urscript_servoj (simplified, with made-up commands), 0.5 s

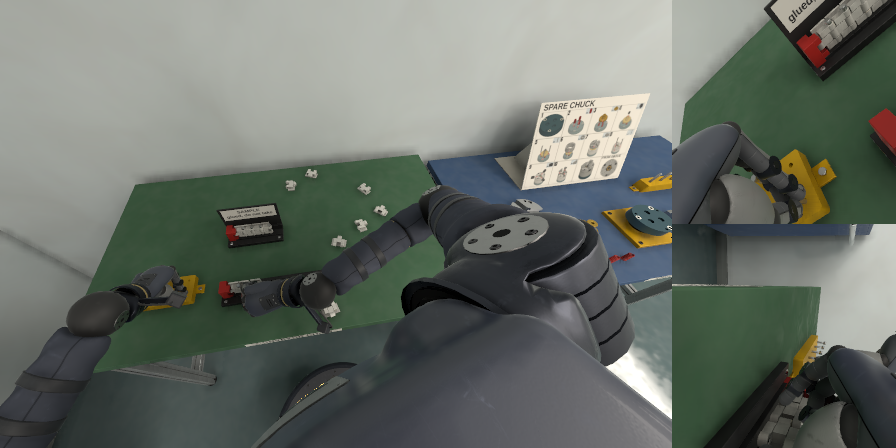R joints 39 42 -93 120 -19 -44 10, 420 -39 34, 76 -5 -65, 6 100 0, 24, tips 16 20 124, 15 75 126, 7 44 74, -10 40 66, -21 39 59. L joints 34 36 -53 104 31 -61 24, 529 117 50, 4 3 -100, -87 50 -2, 0, tips 15 -39 125, 24 -49 125, 7 -54 126, -10 -40 61, -21 -40 55. Torso joints 767. Base. Head -39 54. Camera 107 -46 650, 46 -37 -80, -63 -78 0
right: servoj([0.6823, 0.7407, -1.6209, 2.0931, -0.3253, -0.7726, 0.1792])
right: rq_move(191)
right: set_thumb([0.016, 0.020, 0.124])
right: set_index([0.015, 0.075, 0.126])
right: set_middle([0.007, 0.044, 0.074])
right: set_ring([-0.010, 0.040, 0.066])
right: set_little([-0.021, 0.039, 0.059])
left: servoj([0.5851, 0.6334, -0.9305, 1.8204, 0.5389, -1.0715, 0.4177])
left: rq_move(255)
left: set_thumb([0.015, -0.039, 0.125])
left: set_index([0.024, -0.049, 0.125])
left: set_middle([0.007, -0.054, 0.126])
left: set_ring([-0.010, -0.040, 0.061])
left: set_little([-0.021, -0.040, 0.055])
set_torso([0.767])
set_base([0.000, 0.000, 0.0000])
set_head([-0.6779, 0.9359])

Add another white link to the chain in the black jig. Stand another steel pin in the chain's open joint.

right: servoj([0.6870, 0.7270, -1.6173, 2.0799, -0.3154, -0.7715, 0.1739])
right: rq_move(190)
right: set_thumb([0.014, 0.019, 0.124])
right: set_middle([0.006, 0.044, 0.073])
right: set_ring([-0.010, 0.040, 0.065])
left: servoj([0.6380, 0.6460, -0.9020, 1.8895, 0.5929, -1.1678, 0.4253])
left: set_thumb([0.016, -0.046, 0.123])
left: set_index([0.023, -0.047, 0.125])
left: set_middle([0.006, -0.050, 0.124])
left: set_ring([-0.010, -0.041, 0.059])
left: set_little([-0.021, -0.041, 0.053])
set_head([-0.6754, 0.9355])
